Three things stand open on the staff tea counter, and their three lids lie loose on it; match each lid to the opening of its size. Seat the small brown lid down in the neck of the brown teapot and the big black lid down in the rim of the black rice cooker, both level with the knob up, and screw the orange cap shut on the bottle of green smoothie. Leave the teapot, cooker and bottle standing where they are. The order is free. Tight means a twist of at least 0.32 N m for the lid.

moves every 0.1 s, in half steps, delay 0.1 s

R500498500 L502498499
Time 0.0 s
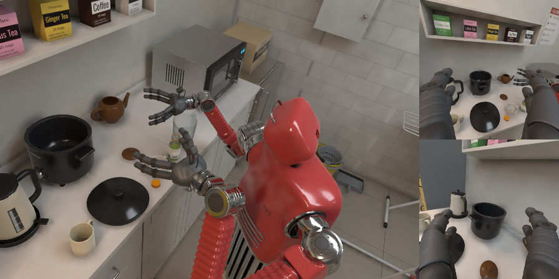C540 R470690514404508473472479594126t518426647i518574647m482574647r482426647e576750536 L492645405431507572571493570126t518574647i518426647m482426647r482574647e533712323

R498504501501500497500t500504500i500496500m500496500r500504500
R495512504501498493500t500507500i500493500m500493500r500507500
R488530507504496483500t500510500i500491500m500491500r500509500
R479552513506496472500t500510500i500490500m500490500r500510500
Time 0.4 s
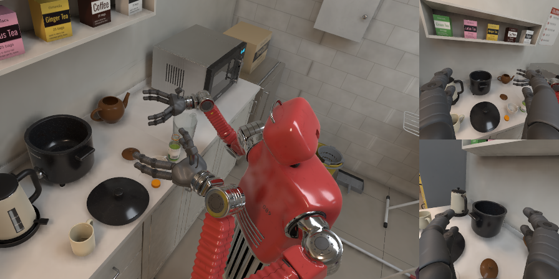C540 R469692514405512472470479593120t518432647i518568647m482568647r482432647e576749537 L492645405431507572571493570126t518574647i518426647m482426647r482574647e533712323

R472568516507494463500t500508500i500490500m500490500r500510500 L501498502
R466580518509492458500t500506500i500489500m500489500r500511500
R464584517510492455500t500505500i500489500m500489500r500511500
R464584517509492453500t500506500i500489500m500489500r500511500
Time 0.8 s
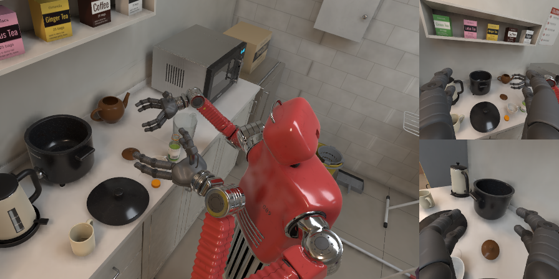C540 R461711518415543468459485590094t518443647i518553647m482553647r482447647e573739547 L492645405431507572571493570126t518574647i518426647m482426647r482574647e533712323

R464586519509492453500t500507500i500489500m500489500r500511500
R462588519509492453500t500508500i500489500m500489500r500511500
R464580517509492458500t500508500i500489500m500489500r500511500
R468570513509492462500t500508500i500489500m500489500r500511500
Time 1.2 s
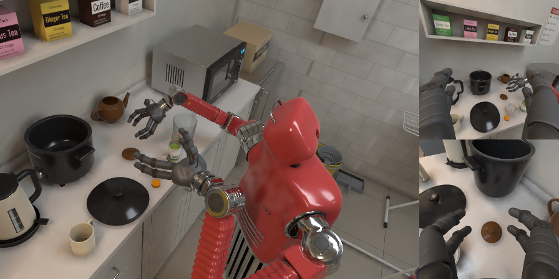C540 R454731521437570467449495586071t518453647i518540647m482540647r482460647e563725555 L492645405431507572571493570126t518574647i518426647m482426647r482574647e533712323

R477554512508494471500t500508500i500495500m500495500r500505500
R487532510504498483500t500508500i500495500m500495500r500505500
R493516505503500490500t500509500
Rt500505500
